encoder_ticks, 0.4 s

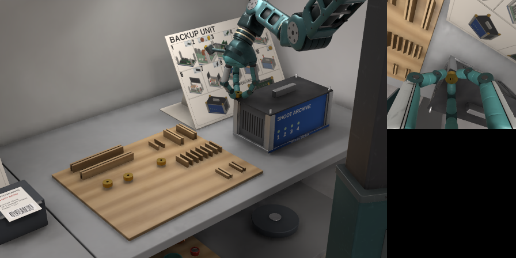R joints -9 37 56 39 -103 79, 540 142 143, 0 0 -100, 43 -90 0, 21, tips 0 -20 151, 17 10 151, -16 9 151. Torso joints 812. Base. Camera -926 557 816, 87 -17 -46, -19 -98 -1
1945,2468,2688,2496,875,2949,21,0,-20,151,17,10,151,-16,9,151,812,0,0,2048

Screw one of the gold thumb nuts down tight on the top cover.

1940,2360,2884,2465,1087,3351,5,0,-7,145,-2,-1,140,2,-1,140,812,0,0,2048
